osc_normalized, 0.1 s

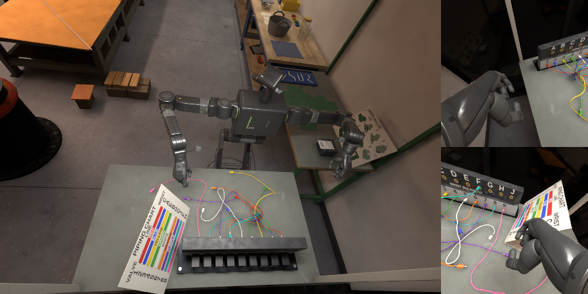R 403 -400 1054, 6 35 -93, 98 -18 0, 14, tips 18 27 106, 17 68 107, 7 43 74, -10 40 66, -21 40 59. L 372 367 1164, 7 -35 -93, -99 -17 -1, 14, tips 17 -27 106, 17 -68 108, 6 -44 74, -10 -41 66, -21 -39 60. Base. Camera 866 -398 2057, -56 14 -81, 3 99 15

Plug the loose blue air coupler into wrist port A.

[0.000, 0.000, 0.000, 0.000, 0.000, 0.000, 0.71, 0.000, 0.000, 0.000, 0.000, 0.000, 0.000, 0.000, 0.000, 0.000, 0.000, 0.000, 0.000, 0.000, 0.000, 0.000, 0.024, -0.088, -0.022, 0.000, -0.001, -0.035, 0.70, 0.000, 0.000, 0.000, 0.000, 0.000, 0.000, 0.000, 0.000, 0.000, 0.000, 0.000, 0.000, 0.000, 0.000, 0.000, 0.000, 0.000, 0.000]
